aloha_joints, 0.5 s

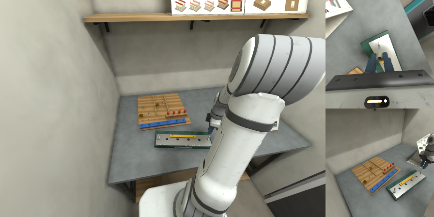R joints 34 11 128 1 41 -93, 379 -215 130, 0 1 -100, -85 52 1, 18. Torso joints 434. Base. Camera 5 135 692, 73 -13 -67, -17 -98 0
[0.595, 0.201, 2.228, 0.010, 0.721, -1.627, 0.16, 0.434, 0.000, 0.000, 0.000]

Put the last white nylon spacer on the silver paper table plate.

[0.604, 0.228, 2.239, 0.000, 0.684, -1.630, 0.07, 0.434, 0.000, 0.000, 0.000]
